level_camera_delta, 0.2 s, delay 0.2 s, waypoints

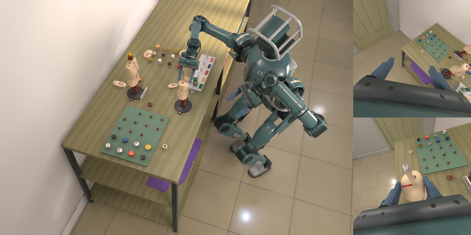R 43 1359 1358, -24 68 -69, -94 0 33, 57. L 261 1188 1012, -70 68 -20, -27 0 96, 91. Base. Camera 1585, 0 78 62, 100 0 0

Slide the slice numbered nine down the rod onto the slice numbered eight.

R500501500500500500513 L501501500501499500501 B500500500
